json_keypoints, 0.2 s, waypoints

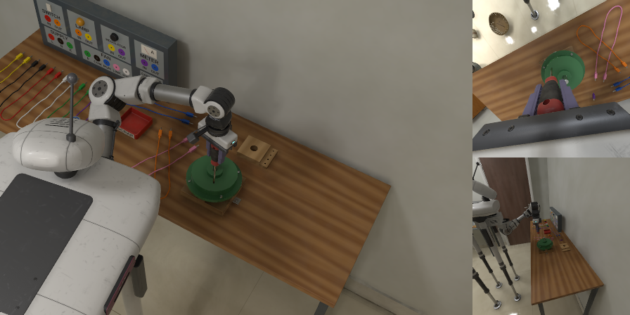R 545 -233 260, 0 0 -100, 38 93 0, 32. Base. Camera -461 -525 1569, 61 14 -78, 32 -94 8
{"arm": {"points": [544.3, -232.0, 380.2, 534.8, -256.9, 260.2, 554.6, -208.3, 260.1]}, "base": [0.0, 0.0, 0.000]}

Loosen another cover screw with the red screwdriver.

{"arm": {"points": [547.0, -222.0, 379.6, 539.4, -229.0, 259.6, 554.8, -216.1, 259.5]}}
